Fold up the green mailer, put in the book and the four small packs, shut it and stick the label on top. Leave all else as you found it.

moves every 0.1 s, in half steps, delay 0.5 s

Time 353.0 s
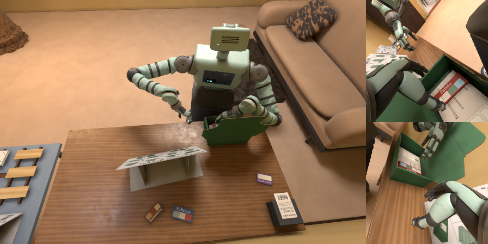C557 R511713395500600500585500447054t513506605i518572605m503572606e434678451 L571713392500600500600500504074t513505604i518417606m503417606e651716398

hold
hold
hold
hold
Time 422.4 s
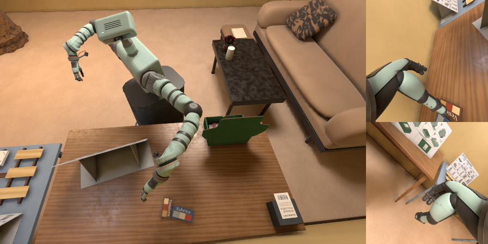C557 R327712483501600500502500400030t513518605i518560605m503561605e343672576 L474696290500600500569500573080t512510603i518411604m504411605e520664372

Le480552485
Le478546485
Le472544482
Le472538484
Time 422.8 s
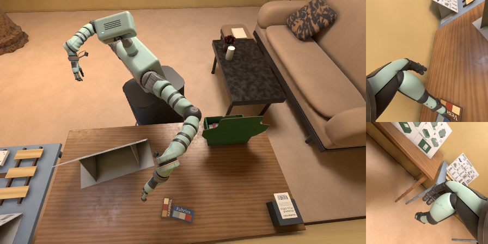C557 R327712483501600500502500400030t513518605i518560605m503561605e343672576 L474696290500600500569500573080t512510603i518411604m504411605e519673370

hold
hold
hold
B501504500
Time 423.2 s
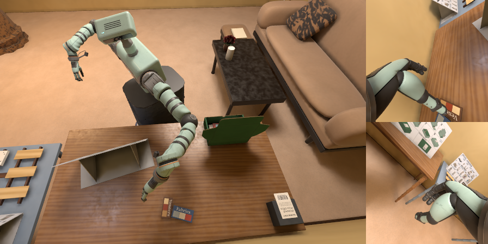C557 R326712483500600500502500400030t513518605i518560605m503561605e343672576 L474696290500600500569501573080t512510603i518411604m504411605e514685367

B504515500
B506526500
B506528500
B505519500
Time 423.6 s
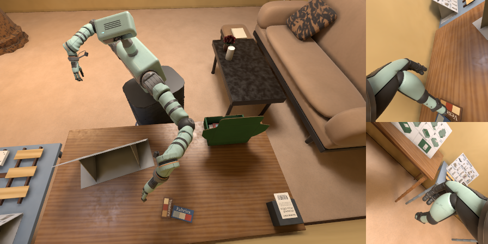C557 R327712483501600500502500400030t513518605i518560605m503561605e343672576 L474696290500600500569501573080t512510603i518411604m504411605e513687366

hold
hold
hold
hold
